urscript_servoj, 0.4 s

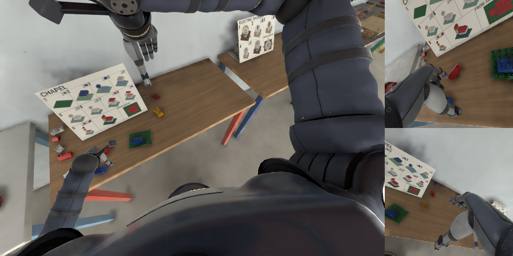R joints 111 18 -83 110 -104 97 -90, 471 13 470, 0 0 -100, 100 0 0, 96, tips 15 -12 123, 21 106 124, 4 106 125, -13 107 122, -28 104 102. L joints -10 35 -10 118 1 -77 58, 424 343 67, 0 0 -100, -84 -54 0, 55, tips 15 1 125, 15 -94 125, 6 -44 75, -10 -40 66, -22 -39 60. Torso joints 811. Base. Head -17 60. Camera 114 -19 705, 48 -15 -87, -29 -96 0
servoj([1.9327, 0.3204, -1.4504, 1.9139, -1.8152, 1.6865, -1.5784]) # right
rq_move(0) # right
set_thumb([0.015, -0.012, 0.123]) # right
set_index([0.021, 0.106, 0.124]) # right
set_middle([0.004, 0.106, 0.125]) # right
set_ring([-0.013, 0.107, 0.122]) # right
set_little([-0.028, 0.104, 0.102]) # right
servoj([-0.1831, 0.6092, -0.1775, 2.0520, 0.0111, -1.3384, 1.0123]) # left
rq_move(110) # left
set_thumb([0.015, 0.001, 0.125]) # left
set_index([0.015, -0.094, 0.125]) # left
set_middle([0.006, -0.044, 0.075]) # left
set_ring([-0.010, -0.040, 0.066]) # left
set_little([-0.022, -0.039, 0.060]) # left
set_torso([0.811])
set_base([0.000, 0.000, 0.0000])
set_head([-0.2988, 1.0488])

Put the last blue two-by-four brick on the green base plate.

servoj([-0.1681, 0.4989, -0.1318, 2.0329, -0.1383, -1.5038, 1.1714]) # left
rq_move(111) # left
set_thumb([0.015, 0.000, 0.124]) # left
set_little([-0.021, -0.039, 0.059]) # left
set_head([-0.2962, 1.0481])
